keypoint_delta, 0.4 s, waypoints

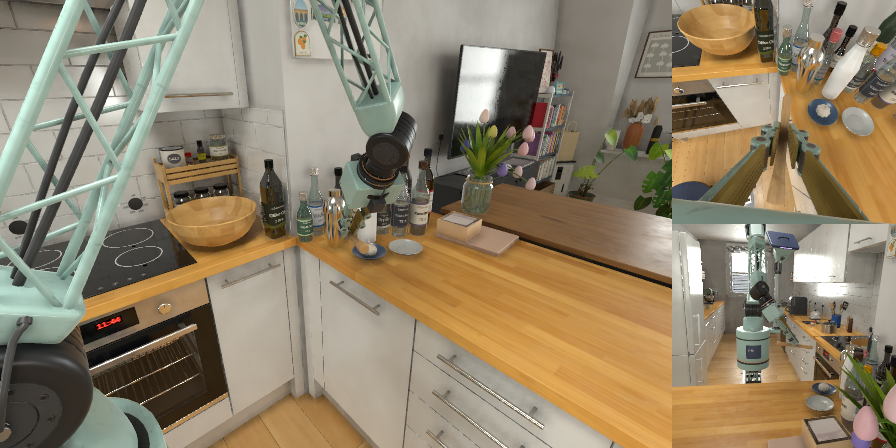R 33 376 844, -22 80 56, 94 1 35, 16. Camera 1493, -1 40 92, 100 1 0

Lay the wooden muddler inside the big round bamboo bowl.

R409492556516497510486497498
